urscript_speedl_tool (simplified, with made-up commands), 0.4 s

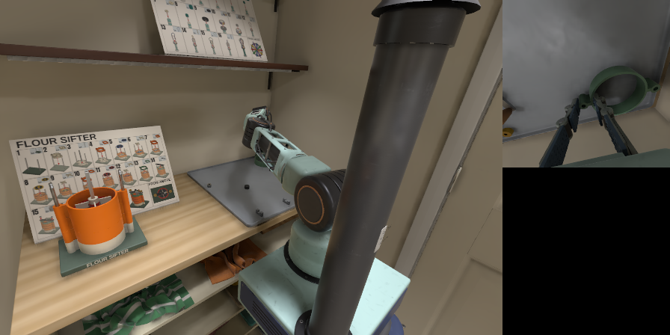R 138 464 1138, 30 93 23, -62 0 79, 30. Base. Camera 499, 2 40 92, 100 -6 0

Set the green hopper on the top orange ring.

speedl(in_tool([0.002, -0.021, -0.141, -0.04, 0.02, -0.10]), a=5)
rq_move(254)
set_base([0.000, 0.000, 0.000])
